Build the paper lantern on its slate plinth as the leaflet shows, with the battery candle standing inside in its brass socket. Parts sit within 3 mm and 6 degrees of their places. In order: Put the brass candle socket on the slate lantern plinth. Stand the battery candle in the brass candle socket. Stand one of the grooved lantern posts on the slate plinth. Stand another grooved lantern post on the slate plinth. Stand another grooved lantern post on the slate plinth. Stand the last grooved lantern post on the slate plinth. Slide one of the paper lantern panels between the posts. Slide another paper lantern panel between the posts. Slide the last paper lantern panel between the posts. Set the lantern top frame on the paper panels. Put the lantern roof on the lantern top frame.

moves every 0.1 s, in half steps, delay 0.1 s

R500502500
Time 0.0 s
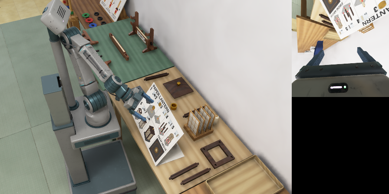C548 R509779475577560478534491594110e406722550

R500498500
R500486500e500484502
R500470500e500466500
R500456500e500454502
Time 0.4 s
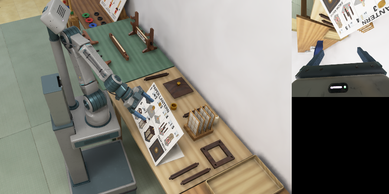C548 R509777475577560478534491594110e406721550

R500448500e502456506
R500448500e502456506
R500454500e502456502
R500458498e500456500
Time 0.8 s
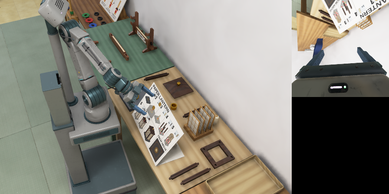C548 R509766475577560478534491594110e406712551

R500458498e500458500
R500460500e500458500
R500460500e502456502
R500466500e500454498
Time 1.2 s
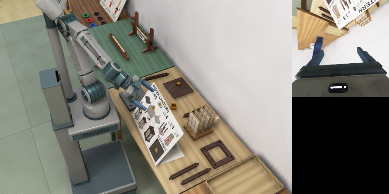C548 R509757475577560478534491594110e406703551

R500478500e500458494
R500492500
hold
hold
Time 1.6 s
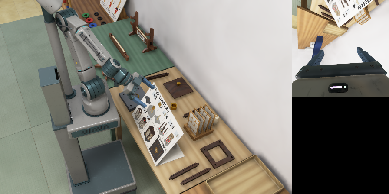C548 R509753475577560478534491594110e406695550

hold
hold
hold
Re510502510
Re516502516
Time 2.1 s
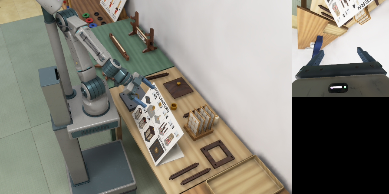C548 R509753475577560478534491594110e406695550

hold
hold
hold
B500500498
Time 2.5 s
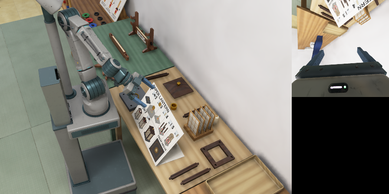C548 R509753475577560478534491594110e408696552

R502502500 B500500493
B500500484
B500500474
R500502498 B500500465
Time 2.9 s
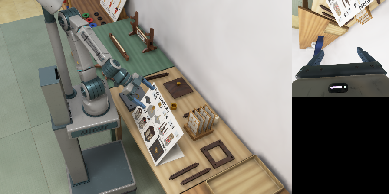C548 R508753473576560476536491593110e408696552

B500500457
B500500450
B500500443
B500500436
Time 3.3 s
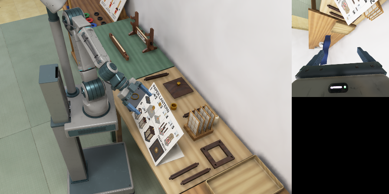C548 R502753461573560466548491587110e413695553

R500502498 B500500430
B500500425
B500500421
B500500417
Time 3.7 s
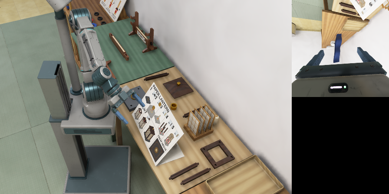C548 R490753445564560453564491576110e421695553

B500500414
B500500412
B500500412
B500500412
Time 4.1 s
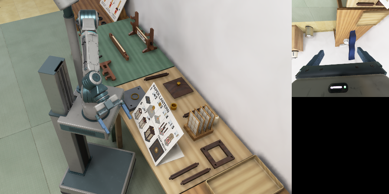C548 R472753429551560438581491558110e431695551

B500500414
B500500416
B500500419
B500500423
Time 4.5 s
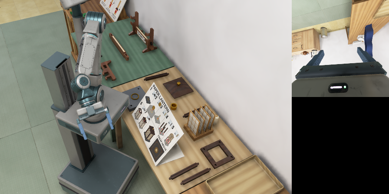C548 R451753419534560428593491537110e440695546

B500500429
B500500435
B500500441
B500500448
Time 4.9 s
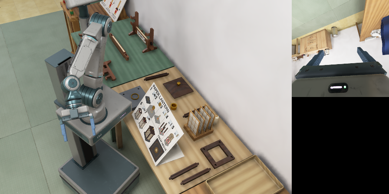C548 R432753414519560422598491517110e447695541

B500500457
B500500465
R502502501 B500500474
B500500482
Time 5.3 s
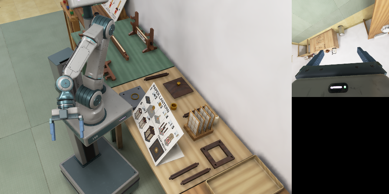C548 R420753413510560421599491506110e451695537

B500500492
B505500498
B516500501
B531500501
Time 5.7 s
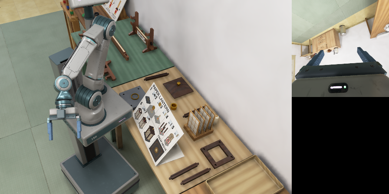C548 R418752413508560420600491503110e452695535

B544500500
B555500500
B561500500
B564500501
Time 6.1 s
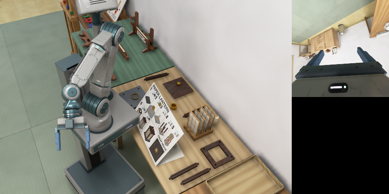C548 R431752398508560420600491503110e463696523

B562500500
B557500500
B548500500
B536500500
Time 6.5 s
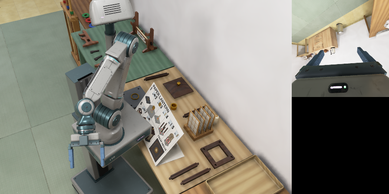C548 R448753379508560420600491503110e480695504

B521500500
B508500501
B500500506
B499500514
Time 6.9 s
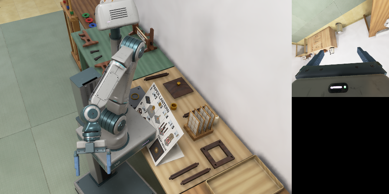C548 R453753373508560420600491503110e487695496

B499500523
R503504499 B500500531
B500500539
B500500546
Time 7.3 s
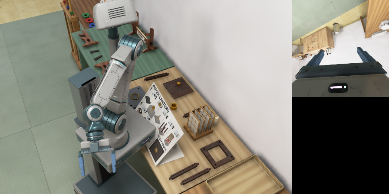C548 R459753374514560421599491510110e485695498

B500500553
R500502500 B500500559
B500500565
B500500570
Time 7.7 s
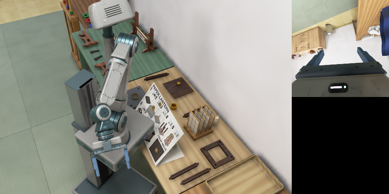C548 R475753376526560424596491525110e481696503

R500502500 B500500575
B500500580
B500500583
R500502500 B500500586
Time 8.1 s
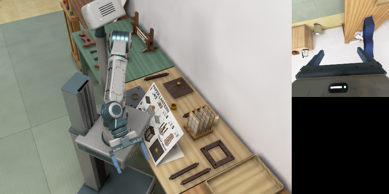C548 R495753383541560432589491546110e474696508

B500500587
B500500589
B500500589
B500500588
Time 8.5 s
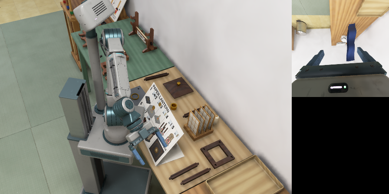C548 R515753397557560444575491566110e464696512

B500500587
B500500585
B500500582
B500500577
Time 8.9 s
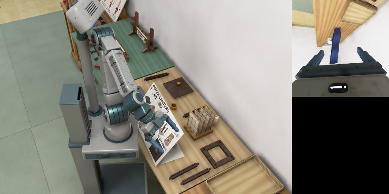C548 R532753414569560460556491582110e454696514

B500500573
B500500568
B500500563
B500500556
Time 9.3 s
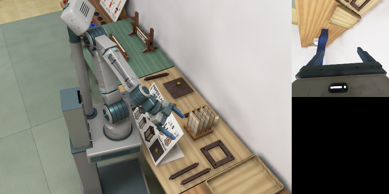C548 R542753432576560475538491592110e445696513

B500500549
B500500541
B500500534
B500500526
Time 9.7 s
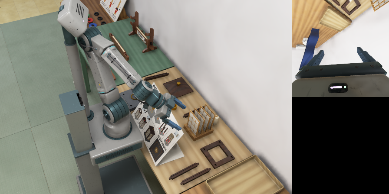C548 R547753444579560485525491596110e439696512

R500502498 B500500518
B500500509
hold
hold
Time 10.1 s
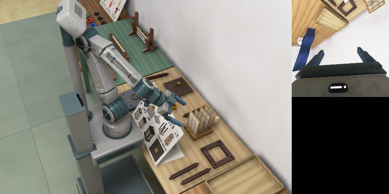C548 R548753448579560489521491597110e437696511

hold
R506508503496494501465 B500500500
R511512506489486505500
R519518509483480508500
R523522509479474509500e519486476
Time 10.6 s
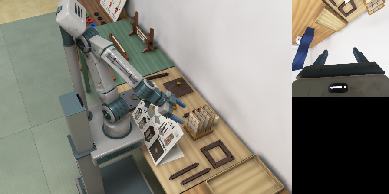C548 R549754449579561490517495598075e437695509

R526524514477472509500e527486480
R526524514477470509500e527486478
R524524514477470509500e519484466
R524522514477470507500
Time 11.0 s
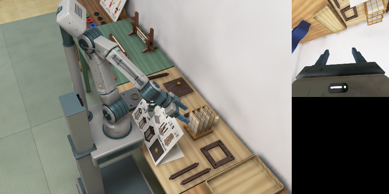C548 R554758452576565495497511599075e442692504

R524522516477468507500
R526522518477468507500
R525522520477468507500
R524520519477468505500
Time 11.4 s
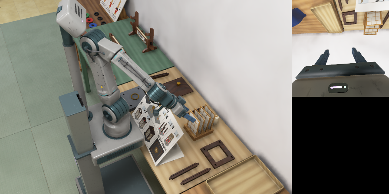C548 R559762455573569500474527593075e446689496

R523520521477468505500
R523520521477468505500
R523520521479468505500
R521518521479468503500
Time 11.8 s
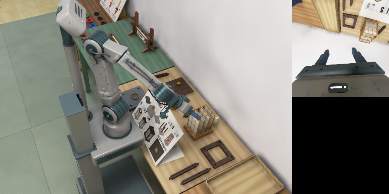C548 R564766459569572505453540579075e451687491

R521516523479466503500
R521516525479466503500
R520516527479466503500
R520516527480466501500
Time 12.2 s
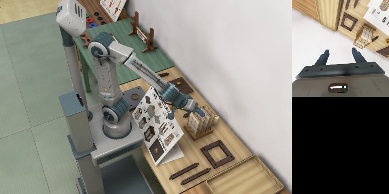C548 R569769464565575510435549558075e457686486

R518514527480466501500
R518512527480466501500
R518512529482466501500
R518510531482466499500
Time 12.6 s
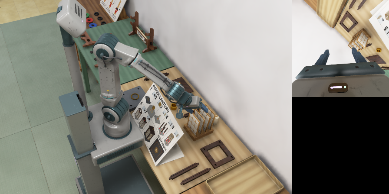C548 R573772470561578514423555533075e462685483

R516510531482466499500
R516508532482466499500
R514508532482464499500
R514508532482464499500
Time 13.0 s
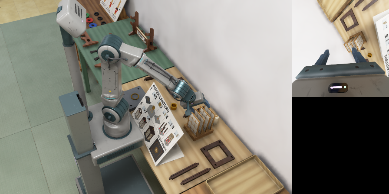C548 R576773476557580518418557505075e467685481

R513506534482464499500
R513504536484464498500
R511504536484464498500
R509504534484464498500
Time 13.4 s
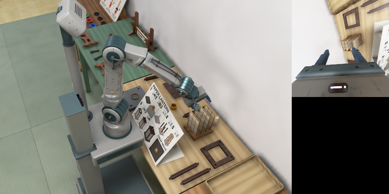C548 R579774483552582522421557477075e471685479

R509504536484464498500
R509506538484464498500
R507510537486464496500
R505512537486464496500
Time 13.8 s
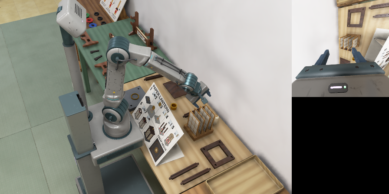C548 R581775491547584525431553451075e475686479

R503514537486464496500
R502518541486464496500
R502522541486462496500
R503526539486462496500
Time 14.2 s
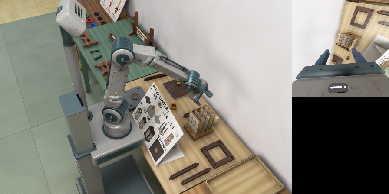C548 R582777499543586529449549430075e479686478

R501528538489464494500
R498532540489464494500
R496534542489462494500
R496536542489462494500
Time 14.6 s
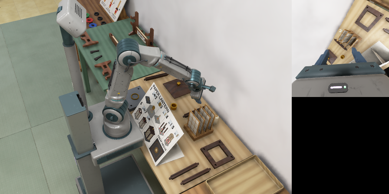C548 R582783507538587531471543415075e485687477

R496536540489464494500
R495536536491466495500e532508490
R496530530493472495500
R497522520494482497500
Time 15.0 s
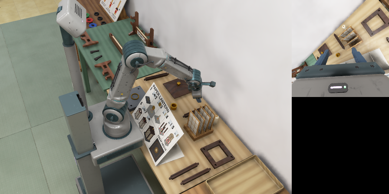C548 R581790515532588534497537407075e492689477

R496512512496490499500
hold
R500502500
hold
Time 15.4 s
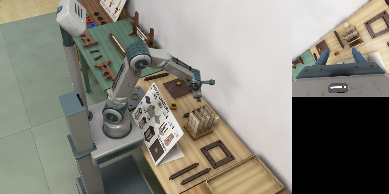C548 R581793518530589534506534406075e495690476

hold
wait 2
R500504500
hold
hold
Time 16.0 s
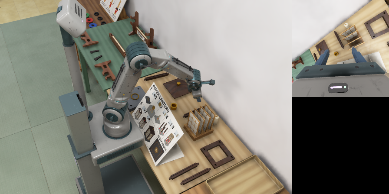C548 R581793518530589534505534406075e495690476

hold
R507512511498492498500
R514526526496484497500
R524540544495474495500
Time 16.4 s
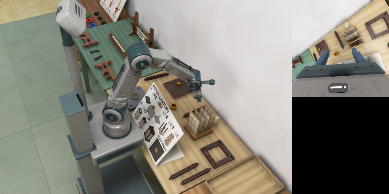C548 R582794520530589534509533406075e496690476

R529548555493468495500
R528554560491464493500
R526558562491464493500
R522560562493464493500
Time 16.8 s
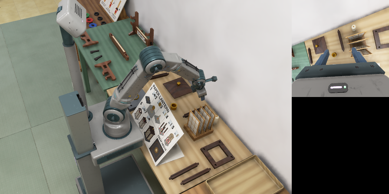C548 R587804531525590535532527409075e510696477

R520562561493464493500
R514564561493464493500
R506566559493462493500
R496568556495462493500
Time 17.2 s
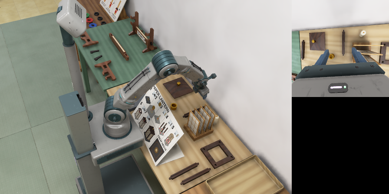C548 R591817544520591536556520419075e524705483

R487568551495464491500
R475570545495464491500
R464570539495462491500
R453570532497462494500
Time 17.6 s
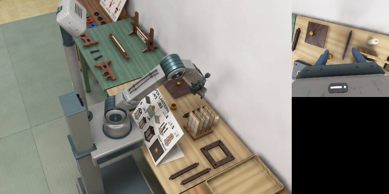C548 R587831554515592537576513437075e534714488

R448566525497464493500
R441564520497464492500
R437562517497462492500
R432560513499462492500
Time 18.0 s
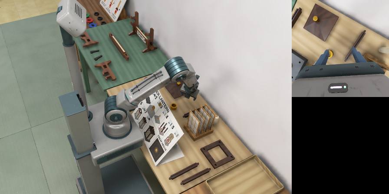C548 R576844559509592538591508459075e539721492

R432558509499462492500
R430554506499464494500
R435550505499468494500
R449540505501474494500
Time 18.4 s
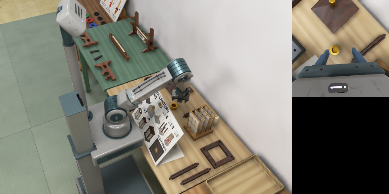C548 R562856561504592539599503485075e542726496

R461530503501480496500
R480516501
hold
R500502500500500500500
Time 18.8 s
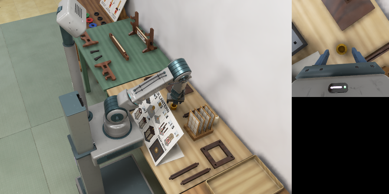C548 R555861562501592540600500496075e544729499

hold
R502504500
R504516501
R508532503
R507542505498500500500
R505542507
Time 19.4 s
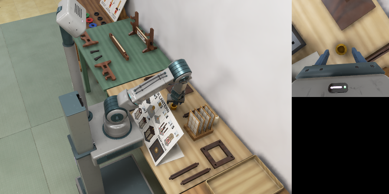C548 R556864562501592540600500497075e545732500

R501538506
R500534502
R500524502
R500514502
